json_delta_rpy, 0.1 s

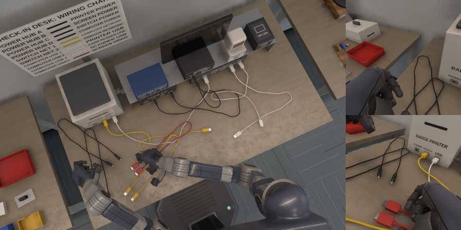R 357 148 783, -16 44 -88, 94 33 0, 18, tips 16 24 107, 17 70 108, 6 43 74, -10 40 66, -21 39 59. L 457 332 873, 38 -29 -88, -61 -79 0, 13, tips 17 -27 107, 17 -67 108, 7 -43 74, -10 -40 66, -22 -39 59. Base. Camera 302 36 1996, 17 -8 -98, -42 -91 0

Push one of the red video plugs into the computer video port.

{"right": {"position": {"x": -0.9, "y": 1.2, "z": -5.7}, "rotation": {"roll": 0.0, "pitch": 0.0, "yaw": -0.2}}}
